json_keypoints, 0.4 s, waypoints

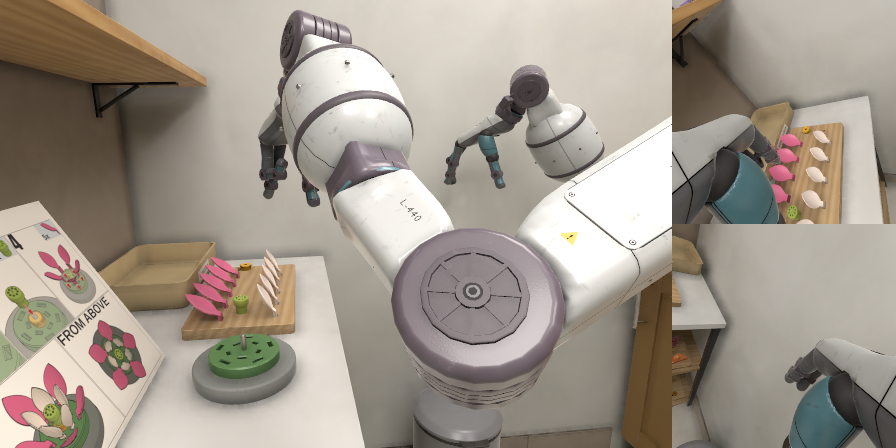R 685 -112 1024, 0 -1 -100, 100 0 0, 119, tips 21 -14 152, 30 130 154, 6 130 155. L 718 443 1049, 0 0 -100, -100 0 0, 83, tips 21 14 152, 22 -125 154, 8 -54 93. Base. Camera 110 858 1151, 74 -64 -21, -66 -75 -2
{"right": {"points": [684.2, -111.6, 1143.9, 615.1, -112.3, 1023.8, 754.1, -112.4, 1024.1], "thumb": [21.3, -13.6, 151.9], "index": [29.9, 129.6, 153.6], "middle": [5.8, 130.3, 154.5]}, "left": {"points": [718.4, 442.6, 1168.8, 666.9, 443.1, 1048.8, 769.9, 443.1, 1048.8], "thumb": [21.4, 13.8, 151.9], "index": [22.0, -125.5, 154.1], "middle": [8.1, -53.9, 93.1]}, "base": [0.0, 0.0, 0.000]}

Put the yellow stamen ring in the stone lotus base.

{"right": {"points": [684.5, -111.9, 1141.6, 614.8, -112.5, 1021.8, 753.8, -112.6, 1021.5], "thumb": [21.2, -13.5, 151.9]}, "left": {"points": [730.6, 440.4, 1163.8, 679.8, 441.3, 1044.0, 780.9, 440.4, 1043.7], "thumb": [21.4, 11.7, 152.9], "index": [21.0, -122.5, 155.1], "middle": [8.1, -53.9, 92.9]}, "base": [0.0, -0.1, 0.000]}
